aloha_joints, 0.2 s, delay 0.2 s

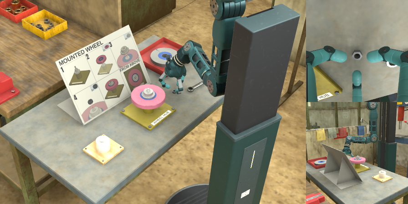R joints 12 -9 106 35 -77 119, 365 3 22, -1 0 -100, -67 -75 0, 40, tips 0 -29 136, 24 14 136, -24 14 136. Torso joints 813. Base. Camera -1026 1017 1392, 64 -41 -65, -53 -85 1
[0.202, -0.160, 1.858, 0.604, -1.350, 2.069, 0.27, 0.000, -0.029, 0.136, 0.024, 0.014, 0.136, -0.024, 0.014, 0.136, 0.813, 0.000, 0.000, 0.000]

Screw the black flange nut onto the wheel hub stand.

[0.204, -0.160, 1.775, 0.619, -1.283, 2.014, 0.22, 0.000, -0.027, 0.136, 0.021, 0.012, 0.136, -0.021, 0.012, 0.136, 0.813, 0.000, 0.000, 0.000]
